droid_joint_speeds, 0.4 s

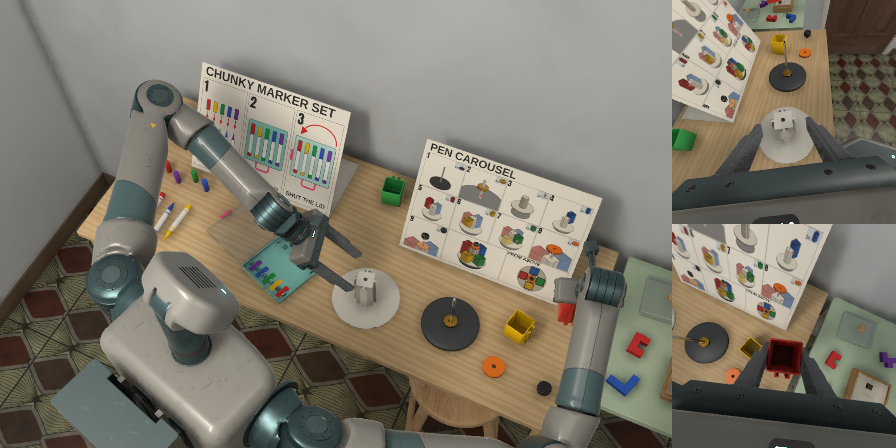R joints 64 52 -44 86 -106 89 -8, 726 -409 201, 34 21 -92, 53 -85 0, 51. L joints 96 42 -116 134 -136 39 51, 504 35 134, 31 -58 -75, -88 -47 0, 80. Torso joints 671. Base. Camera -186 -591 1775, 39 38 -84, 65 -76 -4

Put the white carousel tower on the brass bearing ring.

[0.00, 0.00, 0.00, 0.00, 0.00, 0.00, 0.00, 0.68, -0.07, -0.02, 0.01, -0.04, -0.05, 0.00, 0.00, 0.37, 0.000, 0.000, 0.000, 0.000]
